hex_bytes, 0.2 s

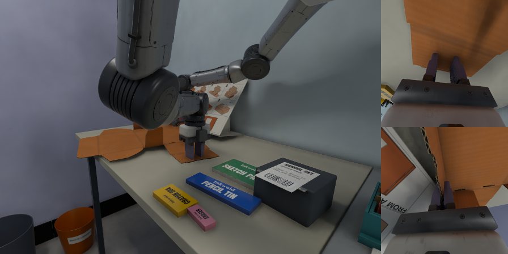R -34 180 954, -7 99 8, -89 -3 -46, 4. L 16 245 635, 0 100 0, 83 0 56, 29. Base. Camera 260, 0 23 97, 100 -1 0

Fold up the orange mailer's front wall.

800800800800800800FFF800800800800800800AF1800800800
